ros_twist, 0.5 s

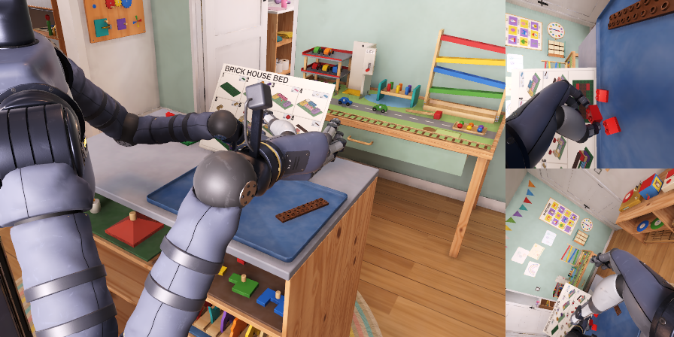R 443 -242 1174, 40 92 3, 90 -39 -19, 96, tips 15 -12 123, 21 106 124, 4 106 125, -13 107 122, -28 104 102. L 580 220 852, 14 57 -81, -97 24 -1, 15, tips 15 -25 124, 15 -66 125, 7 -44 63, -10 -42 56, -22 -41 51. Base. Camera 123 -782 1421, 36 80 -47, 92 -40 2

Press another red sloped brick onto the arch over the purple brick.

right_twist: {linear: {x: 0.000, y: 0.000, z: 0.000}, angular: {x: 0.00, y: 0.00, z: 0.00}}
right_gripper: {position: 0.096}
right_thumb: {thumb_x: 0.000, thumb_y: 0.000, thumb_z: 0.000}
right_index: {index_x: 0.000, index_y: 0.000, index_z: 0.000}
right_middle: {middle_x: 0.000, middle_y: 0.000, middle_z: 0.000}
right_ring: {ring_x: 0.000, ring_y: 0.000, ring_z: 0.000}
right_little: {little_x: 0.000, little_y: 0.000, little_z: 0.000}
left_twist: {linear: {x: -0.125, y: 0.251, z: 0.053}, angular: {x: 0.00, y: -0.01, z: -0.64}}
left_gripper: {position: 0.001}
left_thumb: {thumb_x: 0.000, thumb_y: 0.000, thumb_z: 0.000}
left_index: {index_x: 0.000, index_y: 0.000, index_z: 0.000}
left_middle: {middle_x: 0.000, middle_y: 0.000, middle_z: 0.000}
left_ring: {ring_x: 0.000, ring_y: 0.000, ring_z: 0.000}
left_little: {little_x: 0.000, little_y: 0.000, little_z: 0.000}
cmd_vel: {linear: {x: 0.000, y: 0.000}, angular: {z: 0.000}}
